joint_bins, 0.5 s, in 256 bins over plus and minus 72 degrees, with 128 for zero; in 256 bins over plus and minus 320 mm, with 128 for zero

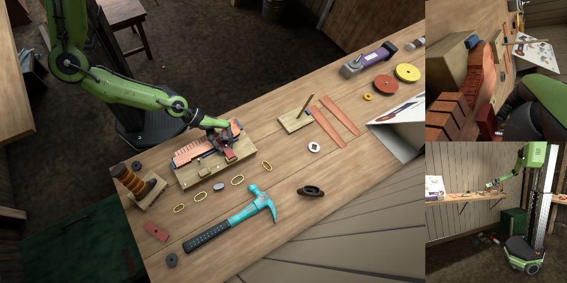R joints -19 54 81 -15 5, 426 -590 900, 27 -68 -68, 94 35 3, 10, tips 14 30 124, 15 66 125, 7 45 63, -10 43 56. Torso joints 828. Base. Camera 359 -909 1623, 3 43 -90, 100 -9 -1

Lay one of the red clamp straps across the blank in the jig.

128 128 128 128 128 48 127 119 130 127 137 130 128 128 128 128 128 128 128 128 128 128
